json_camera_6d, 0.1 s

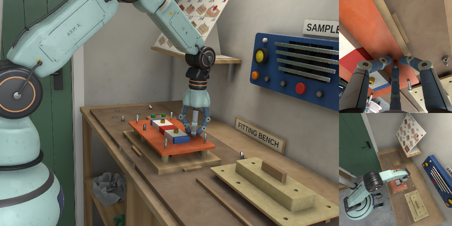R 82 61 1133, -6 96 28, 82 21 -53, 22, tips 0 -19 147, 16 10 147, -16 9 147. Base. Camera 475, 6 -96 -29
{"arm": {"position": [0.082, 0.061, 1.133], "rotation": [0.566, -0.197, 0.800, 0.822, 0.210, -0.530], "gripper": 0.022, "thumb": [0.000, -0.019, 0.147], "index": [0.016, 0.010, 0.147], "middle": [-0.016, 0.009, 0.147]}, "base": [0.000, 0.000, 0.000]}

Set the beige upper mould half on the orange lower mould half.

{"arm": {"position": [0.083, 0.057, 1.132], "rotation": [0.566, -0.197, 0.800, 0.822, 0.210, -0.530], "gripper": 0.022, "thumb": [0.000, -0.018, 0.147], "index": [0.017, 0.010, 0.146], "middle": [-0.017, 0.010, 0.147]}, "base": [0.000, 0.000, 0.000]}
